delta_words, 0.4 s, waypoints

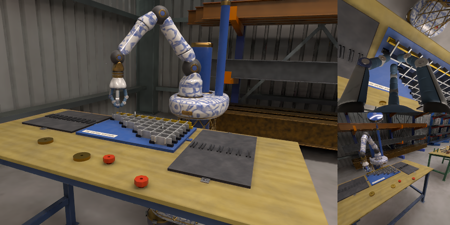R -268 262 1241, -1 100 0, 92 1 -39, 19, tips 0 -17 146, 15 9 146, -15 9 146. Base. Camera 1207, 1 23 97, 100 -3 0

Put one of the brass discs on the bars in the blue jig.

R right 0 tipaway 0 open 1t500500500i501500500m500500500 B510486500
